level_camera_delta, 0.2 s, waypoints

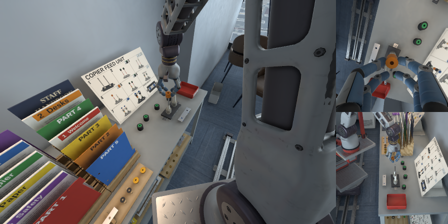R 4 383 492, 0 100 1, -99 0 14, 22, tips 18 -19 146, 18 19 146, -18 14 145, -18 -14 145. Head -9 47. Camera 574, 0 73 68, 100 0 0

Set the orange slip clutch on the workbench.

R497542466499500500483t500512496i500483494m500488495r500512495 E499500
